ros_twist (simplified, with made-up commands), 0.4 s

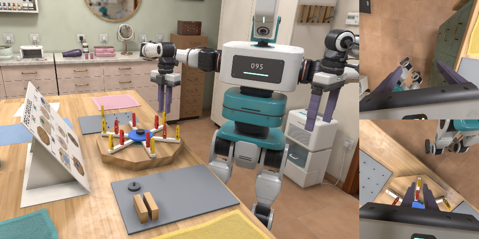R 274 -351 1011, 1 0 -100, 22 97 0, 26. L 364 248 1107, 0 0 -100, 89 -45 0, 115. Base. Camera 1314 146 1442, -86 -35 -38, -39 92 5

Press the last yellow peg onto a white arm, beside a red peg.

right_twist: {linear: {x: -0.020, y: -0.175, z: 0.078}, angular: {x: 0.00, y: 0.00, z: 0.31}}
right_gripper: {position: 0.033}
left_twist: {linear: {x: 0.000, y: 0.000, z: 0.000}, angular: {x: 0.00, y: 0.00, z: 0.00}}
left_gripper: {position: 0.115}
cmd_vel: {linear: {x: 0.000, y: 0.000}, angular: {z: 0.000}}
